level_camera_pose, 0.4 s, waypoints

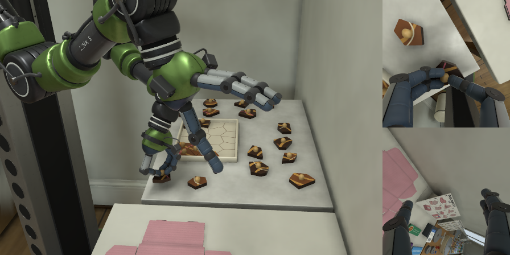R 53 270 482, 69 53 -49, 44 -85 -30, 126, tips 0 -75 146, 12 74 147, -12 74 147. L -113 647 935, 3 100 2, -74 4 -67, 5, tips 0 11 128, 12 -11 130, -12 -11 130. Base. Camera 687, -2 47 88, 100 4 0
R513567370569553451544415470126t500500500i500500500m500500500 L472662484503600502426504433005t500500500i500500500m500500500 B500500500

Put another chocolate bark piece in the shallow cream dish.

R513567371 L480658520503600503432504427000t500496498i500503498m500504498
